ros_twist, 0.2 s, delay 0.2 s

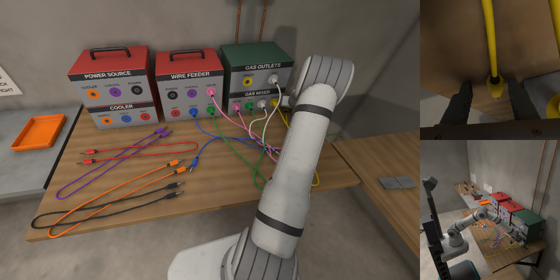R 663 -457 18, 54 -27 -80, 46 89 1, 43. Base. Head -15 47. Camera 1 130 624, 66 -17 -73, -25 -97 0

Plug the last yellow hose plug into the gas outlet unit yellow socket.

twist: {linear: {x: 0.001, y: 0.000, z: 0.003}, angular: {x: 0.00, y: 0.00, z: 0.00}}
gripper: {position: 0.000}
cmd_vel: {linear: {x: 0.000, y: 0.000}, angular: {z: 0.00}}
head: {pan: 0.00, tilt: 0.00}
